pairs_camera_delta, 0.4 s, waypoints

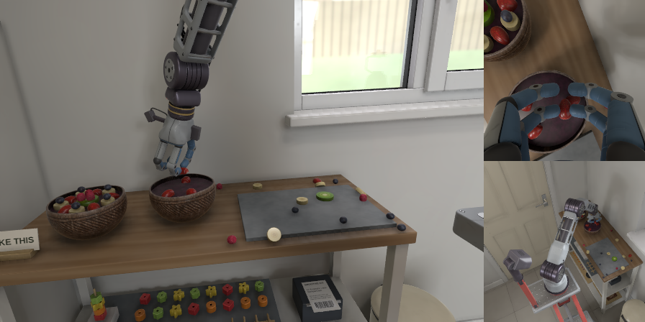R -176 21 712, -22 85 48, 27 -42 87, 11, tips 18 -14 129, 18 13 129, -18 15 130, -18 -14 130. Camera 329, -5 -96 -29

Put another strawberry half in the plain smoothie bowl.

position x=-41 y=+7 z=-12 rotation rx=+0.6 ry=+0.2 rz=+0.7 thumb thumb_x=+0 thumb_y=-1 thumb_z=+0 index index_x=+0 index_y=+1 index_z=-1 middle middle_x=+0 middle_y=-3 middle_z=-2 ring ring_x=+0 ring_y=+3 ring_z=-1
